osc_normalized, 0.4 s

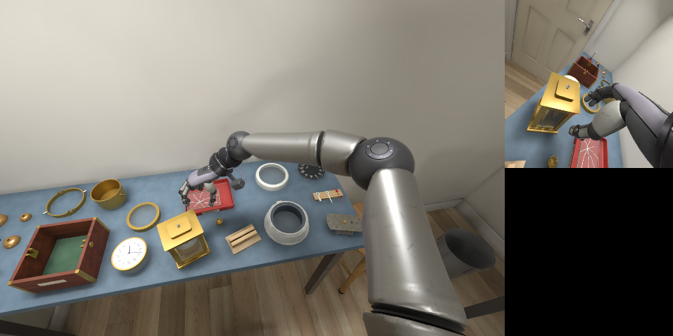R 488 67 184, -22 17 -96, 14 98 14, 49, tips 13 8 105, 20 70 105, 5 70 105, -8 34 56. Base. Camera 129 -16 692, 66 -12 -74, -18 -98 0

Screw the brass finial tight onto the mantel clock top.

[0.066, -0.096, -0.047, -0.071, -0.167, 0.406, -0.23, 0.000, 0.000, 0.000, 0.000, 0.000, 0.000, 0.000, 0.000, 0.000, 0.000, 0.000, 0.000, 0.000, 0.000, 0.000]
